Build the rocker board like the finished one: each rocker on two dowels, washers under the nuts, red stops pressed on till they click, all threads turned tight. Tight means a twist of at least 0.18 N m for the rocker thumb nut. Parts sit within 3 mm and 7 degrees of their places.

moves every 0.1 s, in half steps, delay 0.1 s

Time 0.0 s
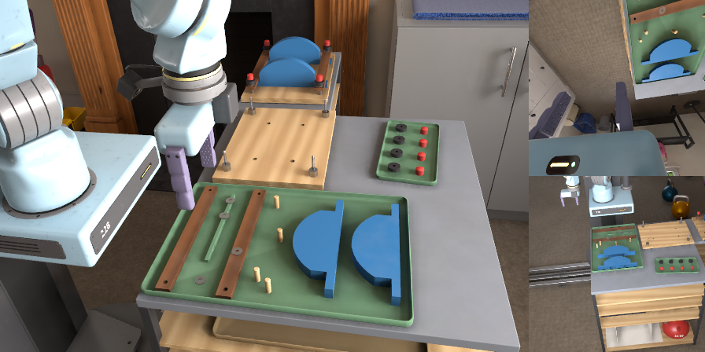C535 R479584372501600500520500598072e419491408

hold
R500502500
R500510500e500510500
R500522500e500522500
R500530500e500532500
R500538500e500538500
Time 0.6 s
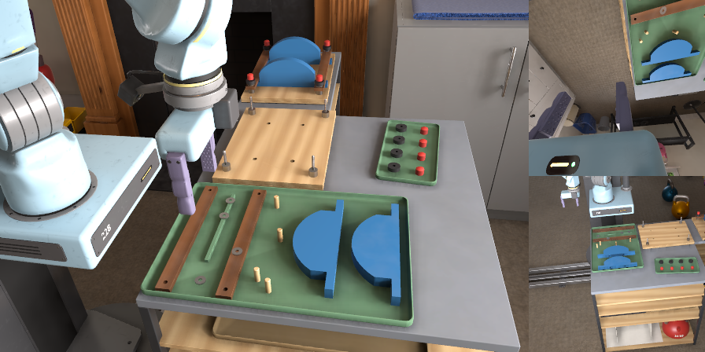C535 R479586372500600500520500598072e419494408

R500546500e502542498
R500550500e505542497
R500546500e502540498
R500540500e500540500
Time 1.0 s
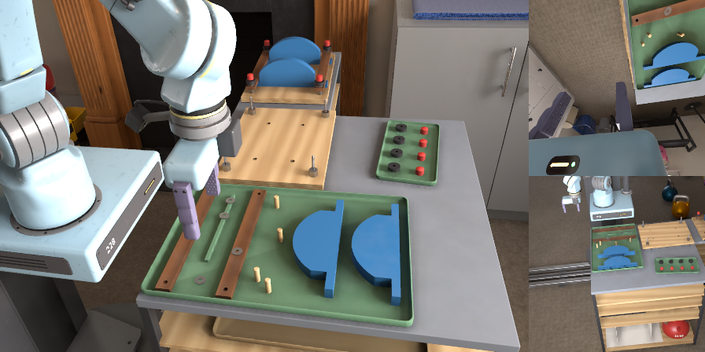C535 R479596372500600500520500598072e420502408

R500538500e500540500
R500536500e498538502
R500538500e500540500
R500542500e500540500
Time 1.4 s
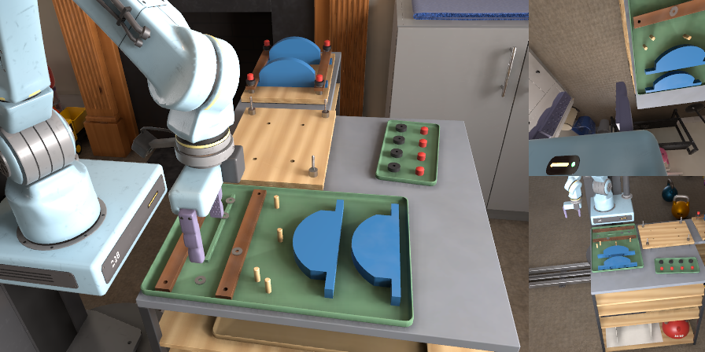C535 R479605372500600500520500598072e420511408

R500542500e500540500
R500536500e498540502
R500538500e498542502
R500542500e500542500
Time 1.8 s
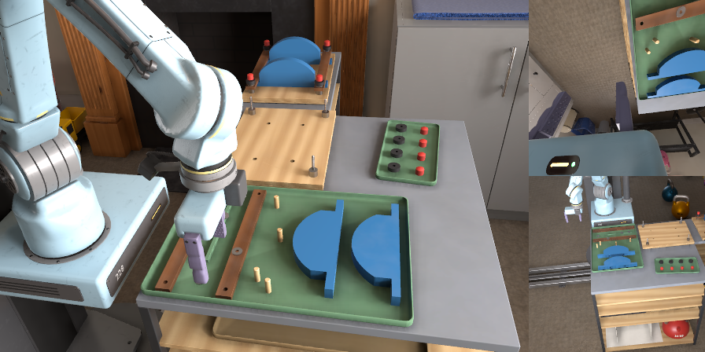C535 R479614372500600500520500598072e420520408

R500544500e502540500
R500542500e502540500
R500540500e500540500
R500538500e498540500
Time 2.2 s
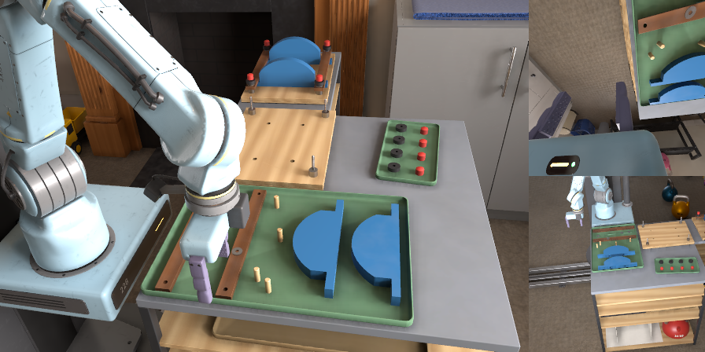C535 R479623372501600500519500598072e420529408

R500538500e498540500
R500538500e500540500
R500538500e500540500
R500540500e500540500
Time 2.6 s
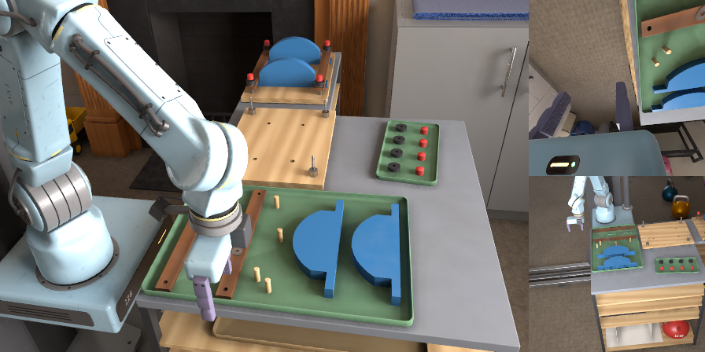C535 R479632372500600500520500598072e420538408

R500538500e500540502
R500530500e495538503
R500518500e495528503
R500508500e498512502
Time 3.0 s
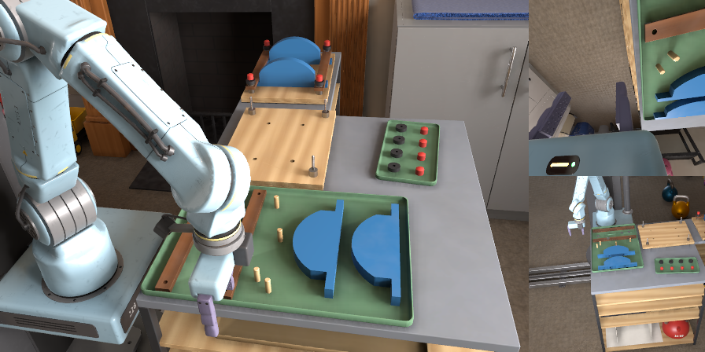C535 R479640372501600500519500598072e419547408

hold
hold
hold
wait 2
R500500500
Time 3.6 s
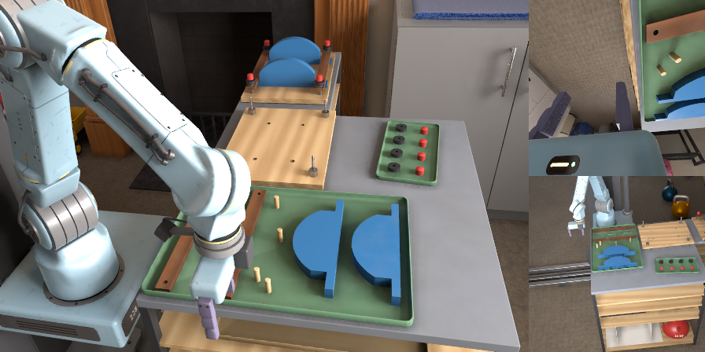C535 R479641372501600500520500598072e419548409

Re495512505
Re491522509
Re489526508
Re491522507
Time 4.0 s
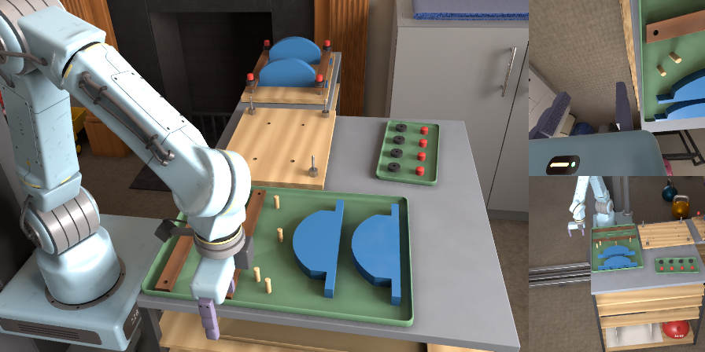C535 R479641372500600500519500598072e418551409

R500500500
R500502500e498508502
hold
hold
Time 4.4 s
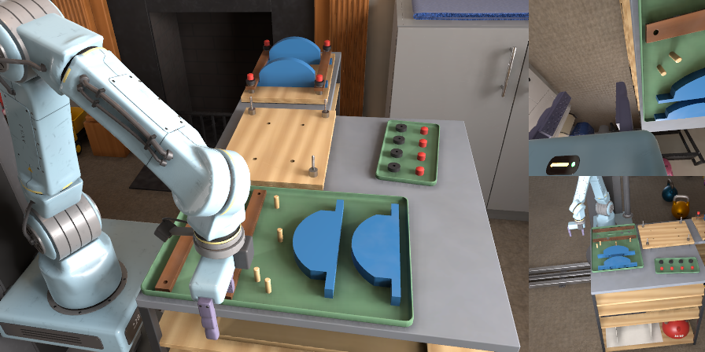C535 R479641372501600500520500598072e417554411

hold
hold
R502488500
R503480505500500500460
R510490516500500500460
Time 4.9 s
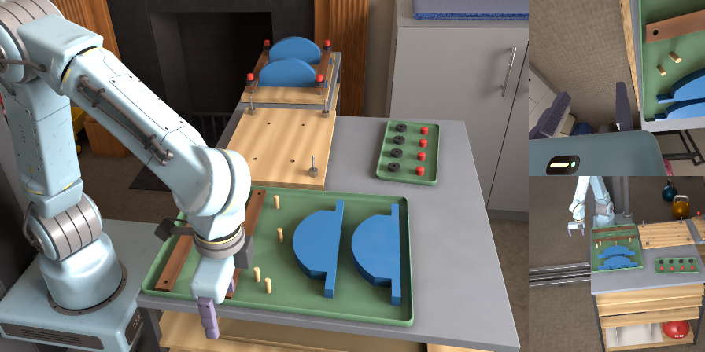C535 R479640372500600500520500598072e416554411

R518510527500500500460
R530530543500500500460
R540542556500500500465
R546546563
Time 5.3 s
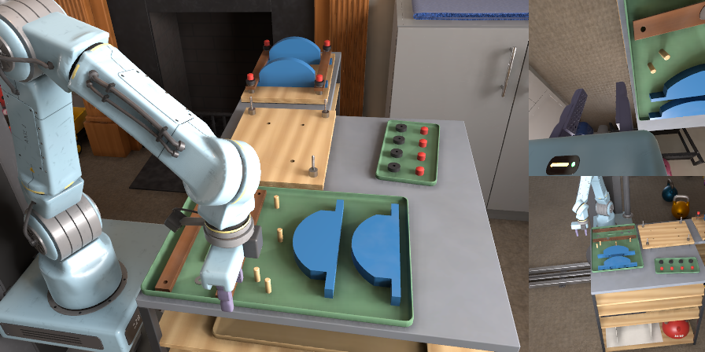C535 R483641378501600500520500598038e418554412

R544546563
R533536549
R521524533500498500500
R510512516
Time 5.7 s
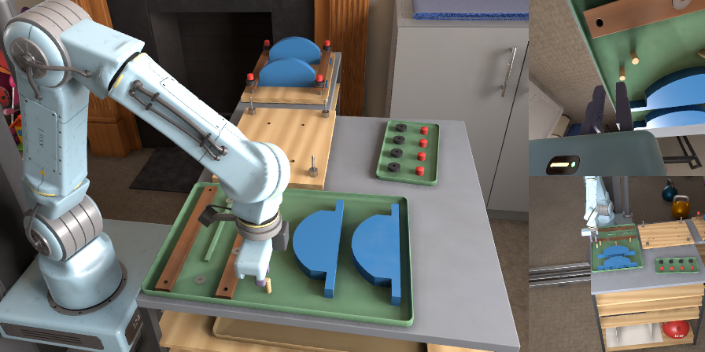C535 R492651391500600500519500598017e426557411

hold
R500500500
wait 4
R498502502
R497506504
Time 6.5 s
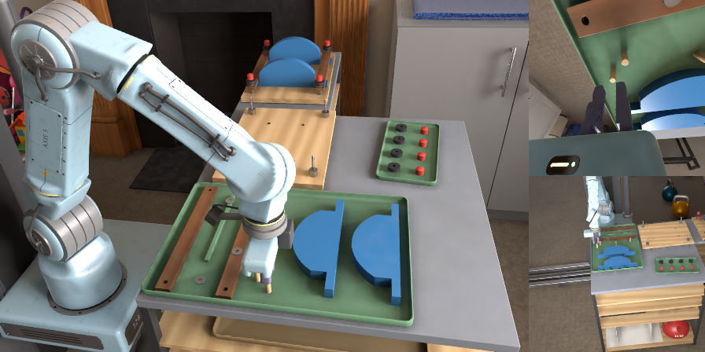C535 R494652393500600500519500598017e428557412

R497512504
R498518502
R500522498
R501522496
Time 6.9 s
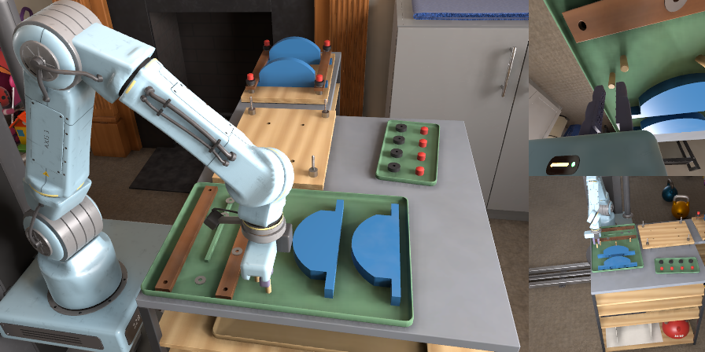C535 R493655394500600500518500598017e428557411

R498516498
R498506498
hold
hold
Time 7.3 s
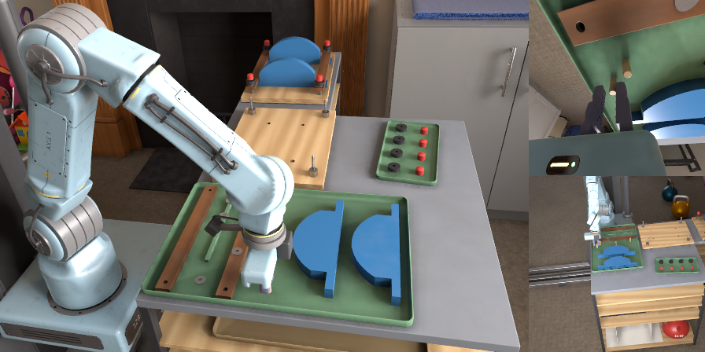C535 R493658393500600500519500598017e430558410

R500500500500500500483
hold
hold
hold
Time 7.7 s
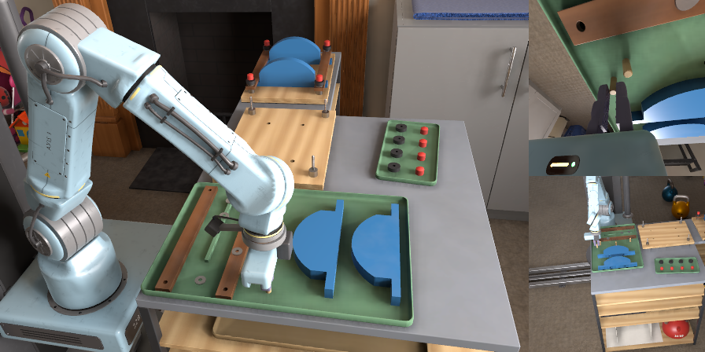C535 R493658393500600500519500598010e430558410

hold
hold
hold
hold
R500470500
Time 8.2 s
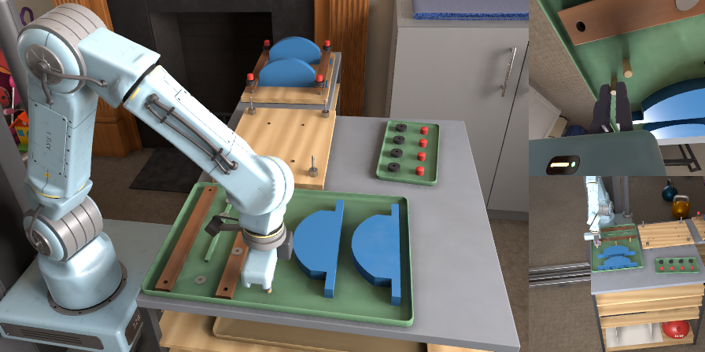C535 R493658393500600500519500598009e430558410

R500440500
R500430500
R502440500500500500500
R500462500
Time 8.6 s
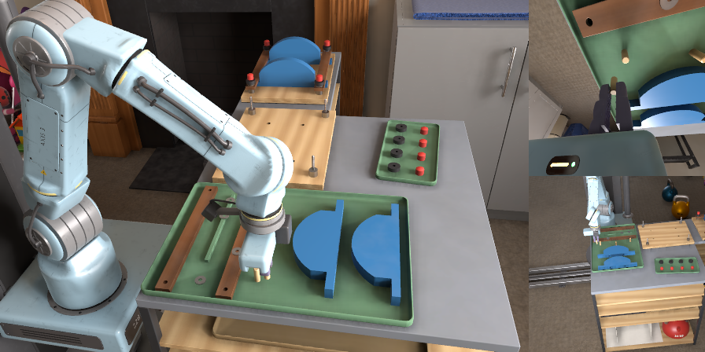C535 R493648393500600500519500598009e425556413

hold
hold
hold
hold
B500505500
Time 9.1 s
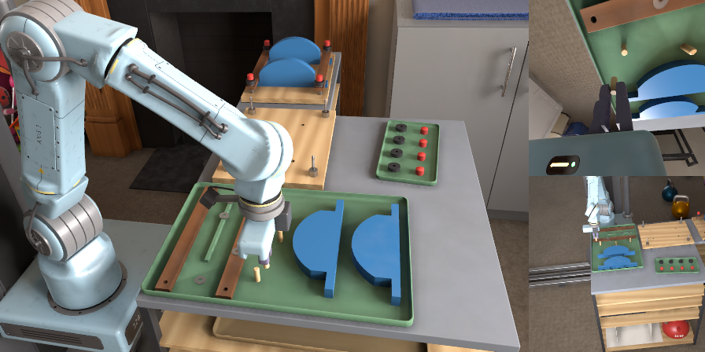C535 R493643393501600500519500598009e423555414

B500514500
B500525500
B500535500
B499544499
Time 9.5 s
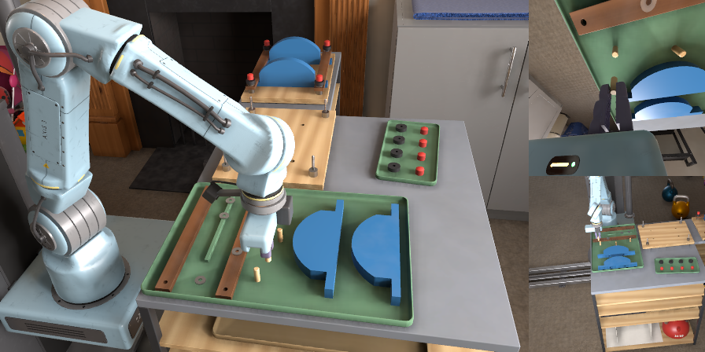C535 R494643398501600500519500598009e424555419

B499550499
B500556500
B500561500
B499564499
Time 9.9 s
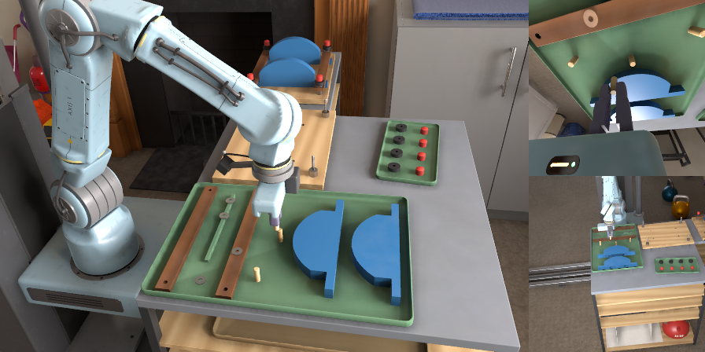C535 R498643419501600500519500598009e428555440

B499564499
B500563500
B500562500
B499559500
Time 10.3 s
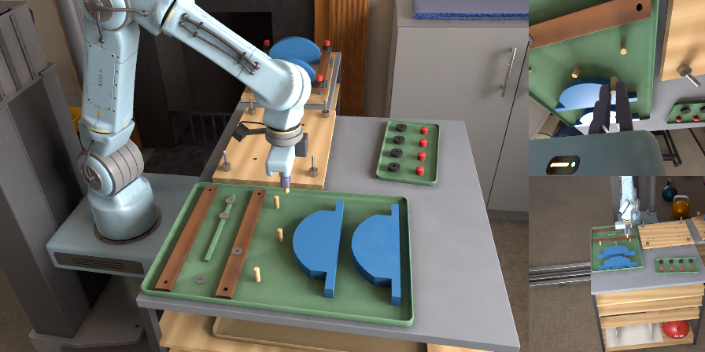C535 R504643447501600500519500598009e434555468

R500500500 B499552499
B500546499
B500538500
B499529500
